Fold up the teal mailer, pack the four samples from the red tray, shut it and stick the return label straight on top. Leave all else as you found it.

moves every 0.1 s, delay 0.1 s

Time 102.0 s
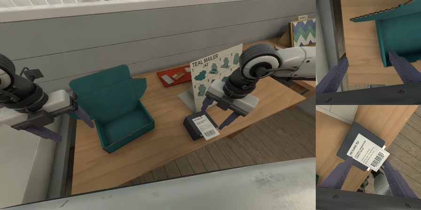C552 R553596305500600500572500431078e621515276 L420591290500600500587500550100e365518239 E492552

hold
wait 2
B500500501
B500500505
B499500511
B498500518
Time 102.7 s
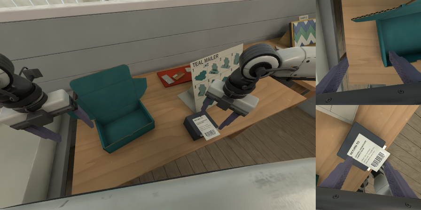C552 R553596305500600500573500431078e620515276 L420591290500600500587500550100e364518238 E492552

L500500500 B498500524
B498500530
B497500535
B496500540
R499499500 L499500499500499500500 B496500545
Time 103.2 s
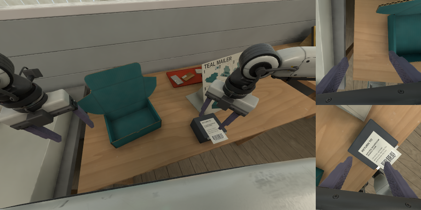C552 R553596305500600499572500431078e620515277 L420591290500600500587500550100e364518237 E492552

B496500551
B496499555
B495499560
B495500564
R500500500 B494500568
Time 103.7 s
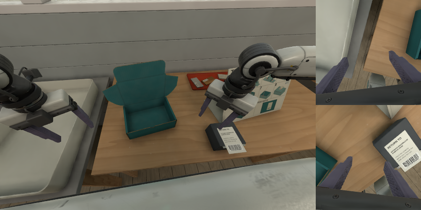C552 R553596305500600499572500431078e619515279 L420591290500600500586500550100e364519235 E492552

B494500571
L500500499 B494500574
R500500500 B494499576
B493499579
B493500581
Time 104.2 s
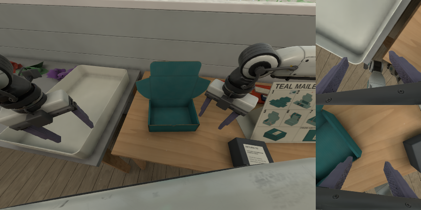C552 R553596305500600499573500431078e619515279 L420591289500600500586500550100e364519234 E492552

B493500582
B493499583
B493499584
B493499585
B493500584
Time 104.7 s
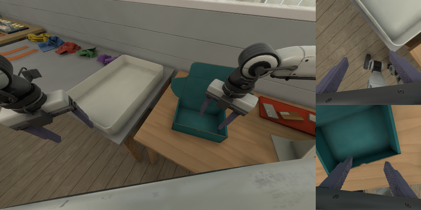C552 R553596305500600499572500431078e618515280 L420591289500600500586500550100e364519234 E492552

B494500583
B494499582
B493499581
B493500579
B494500576
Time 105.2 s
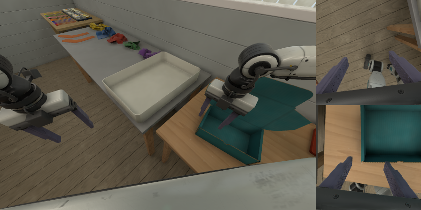C552 R553596305500600499572500431078e618515279 L420591289500600500586500550100e364519234 E492552

B494499573
B494499570
B494500567
L500500500 B495500563
B495500558
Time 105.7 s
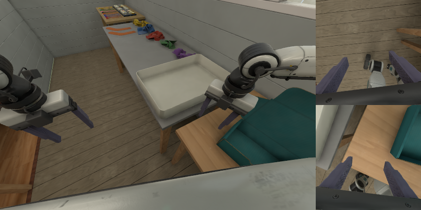C552 R553596305500600499572500431078e619515279 L420591289500600500586500550100e364519235 E492552

B496500554
B496500549
B496500544
B497500539
L501500500 B497499534
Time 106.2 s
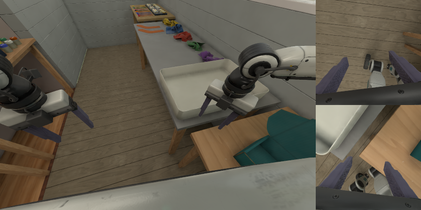C552 R553596305500600499572500431078e620515278 L420591290500600500586500550100e364519237 E492552

R501500500 L501500501 B498499528
B498500522
B499501516
B499500510
B499500504
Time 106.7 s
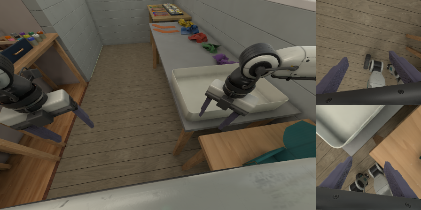C552 R553596305500600500573500431078e621515276 L420591290500600500586500550100e365519239 E492552

R501501500 B495500501
B487500500
B476500500
B465500500
B455500500
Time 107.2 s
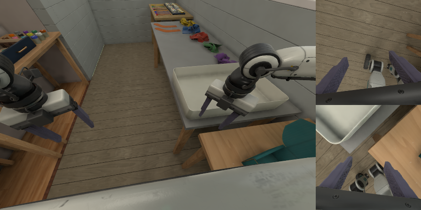C552 R553596305500600499572500431078e621515273 L420591290500600500586500550100e365518237 E492552

B448500500
B442500500
L500500500 B438500500
B435500500
B434500500
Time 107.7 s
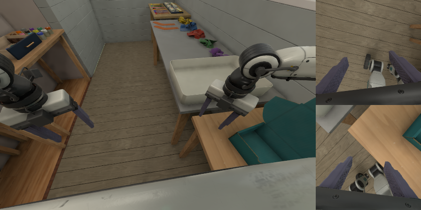C552 R553596305500600500572500431078e621515272 L420591290500600500586500550100e365519236 E492552

B435500500
B438500499
R500500500 B442500499
B447500500
B455500500
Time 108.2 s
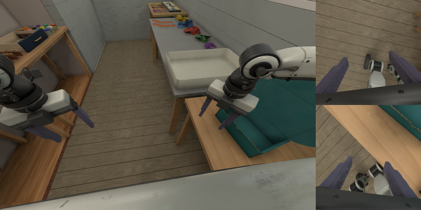C552 R553596305500600500572500431078e621515273 L420591290500600500586500550100e365519237 E492552

B463500500
B473500500
B483500500
hold
B500500494
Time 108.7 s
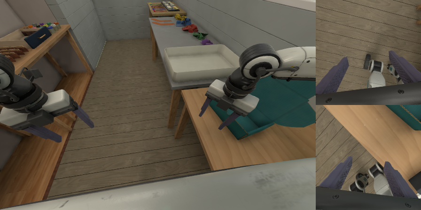C552 R553596305500600500572500431078e621515276 L420591290500600500586500550100e365519240 E492552

B503500483
B503500470
R501500499 L501499500500501500500 B504500459
B505500449
L501500501 B506500441
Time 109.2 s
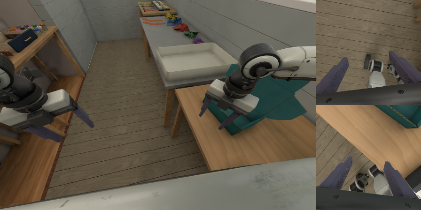C552 R553596305500600500572500431078e622515273 L420591290500600500587500550100e365519243 E492552

R501500500 B506499434
B507499429
B507499425
B508500424
B508500425
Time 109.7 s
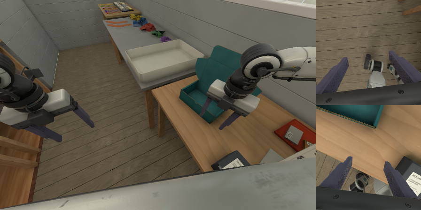C552 R553596305500600500572500431078e623516272 L421591290500600500587500550100e366518244 E492552

B507499428
B507499433
B506500440
B505500448
R499500500 B504500457
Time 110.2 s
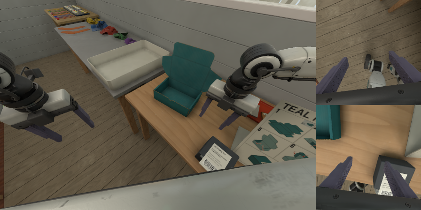C552 R553596305500600500572500431078e621516275 L421591290500600500587500550100e365518240 E492552

B503500468
B502500481
R499500500 L499500499 B501500493
hold
hold
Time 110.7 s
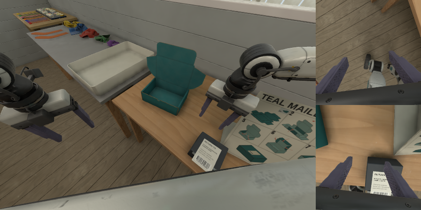C552 R553596305500600500573500431078e621515275 L420591290500600500587500550100e365519239 E492552

L500500500
hold
hold
E492498
E468492
E437484
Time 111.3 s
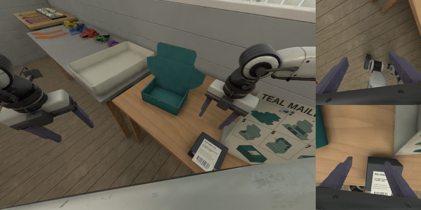C551 R550596307500600500575500434078e619516280 L418591286500600500585500553100e364519234 E490551

E413478
E407476
E422480
hold
hold
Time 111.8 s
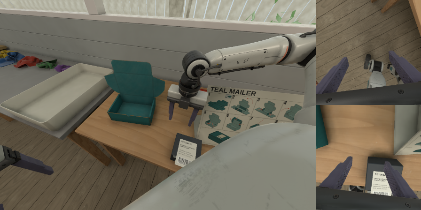C545 R514598320500600500596500471078e588518324 L402593247500600500556500583100e374521177 E466545

hold
hold
hold
hold
hold
R499495514500505500500
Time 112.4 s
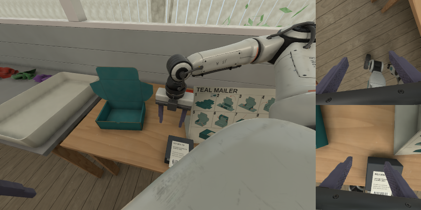C545 R512598321500600499596500472078e585518326 L401593245500600500553500585100e376521174 E464545

R499490530500510500500
R500487543500513500500
R501487549500515500500
R504488551500516500500
R508490552501516500500e496495501
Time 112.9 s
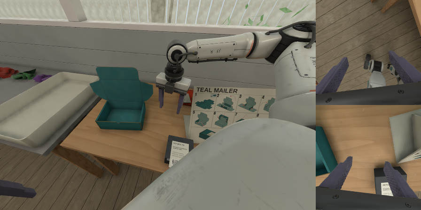C545 R512592343500600499587500450078e585518326 L401593245500600500553500585100e376521174 E464545

R512493552501515500500
R516496551501515500500
R522501549501515499500
R527505546501515499500
R532509542501514500500
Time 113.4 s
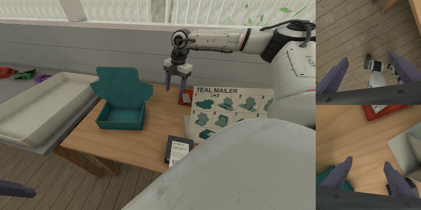C545 R522591370500600499569499427078e583518327 L401593245500600500553500585100e376521174 E464545

R536513538501514500500
R540517533501514500500e506506498
R542520528501514499500
R543521524501513499500
R544523520501513500500
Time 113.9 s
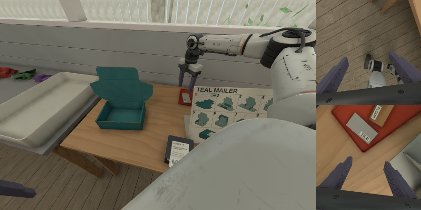C545 R544600388500600499547499412078e586523327 L401593245500600500553500585100e376521174 E464545

R545524518501513500500
R545524516501513499500
R544524515501512499500
R544524513501512500500
R538521511500510500500
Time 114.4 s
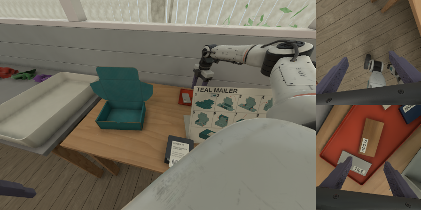C545 R569614396500600500525500403078e589529326 L401593245500600500553500585100e376521174 E464545

R528516509500507500500
R514509505501504499500
hold
R501500500
R500499500500500500500
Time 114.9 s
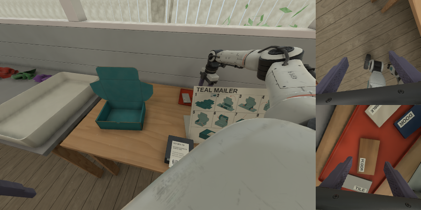C545 R577618399500600500518500402078e587531327 L401593245500600500553500585100e376521174 E464545

R500500500
R500502500
R501511501500499500500
R501520502
R500524502
R500524501500499500500
